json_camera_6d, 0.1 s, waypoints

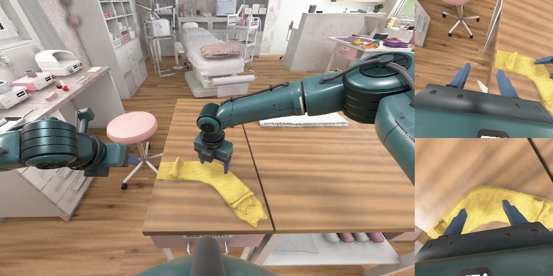R 24 92 569, 7 68 73, 87 31 -37, 80. L -234 64 453, 2 26 96, 100 -1 -1, 60. Base. Head 0 40. Camera 1281, 0 -77 -64
{"right": {"position": [0.024, 0.092, 0.569], "rotation": [0.481, -0.667, 0.569, 0.874, 0.313, -0.372], "gripper": 0.080}, "left": {"position": [-0.234, 0.064, 0.453], "rotation": [-0.011, -0.964, 0.264, 1.000, -0.015, -0.012], "gripper": 0.060}, "base": [0.000, 0.000, 0.000], "head": [0.002, 0.700]}

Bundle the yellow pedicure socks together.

{"right": {"position": [0.024, 0.104, 0.579], "rotation": [0.481, -0.664, 0.572, 0.874, 0.311, -0.373], "gripper": 0.080}, "left": {"position": [-0.234, 0.064, 0.452], "rotation": [-0.011, -0.964, 0.264, 1.000, -0.015, -0.012], "gripper": 0.060}, "base": [0.000, 0.000, 0.000], "head": [-0.006, 0.698]}
